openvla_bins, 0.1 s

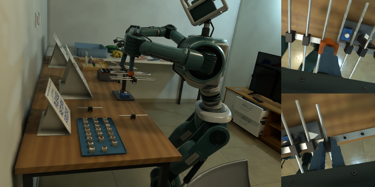R -123 -198 1665, -30 92 23, -27 -32 91, 13. L -54 -143 1419, -11 94 31, -28 -33 90, 0. Base. Camera 509, 11 -95 -30

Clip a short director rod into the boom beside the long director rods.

127 128 127 128 128 128 0 127 129 128 128 128 128 0 128 128 128
